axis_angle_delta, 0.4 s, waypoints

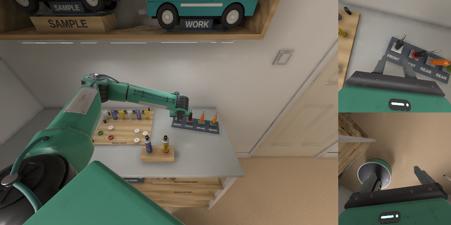R 413 -429 145, 0 0 -100, 0 -100 0, 110. L 664 294 102, 43 26 -87, 52 -85 0, 47. Base. Head 31 41. Camera 127 42 661, 64 38 -66, 51 -86 0

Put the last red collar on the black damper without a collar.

right position: 0.0 0.0 0.0; rotation: -0.68 -0.73 -0.08 0.1
left position: -10.7 11.5 0.1; rotation: 0.01 0.02 1.00 14.9
base: 0.0 0.0 0.0
head: -0.2 0.0
